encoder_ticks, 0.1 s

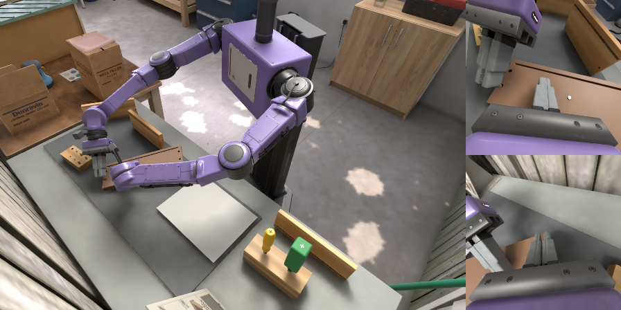R joints 73 7 93 31 120 56 -77, 707 11 825, 25 77 -59, 88 -43 -19, 6. L joints 71 22 97 53 106 74 -102, 613 20 824, -6 -77 -63, -100 8 0, 0. Torso joints 697. Base. Camera 614 773 1624, -35 -58 -74, -88 48 4
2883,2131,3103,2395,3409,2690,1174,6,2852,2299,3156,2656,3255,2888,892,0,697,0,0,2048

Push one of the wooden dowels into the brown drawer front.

2882,2090,3104,2329,3410,2714,1146,0,2849,2290,3152,2640,3253,2891,885,0,696,0,0,2048
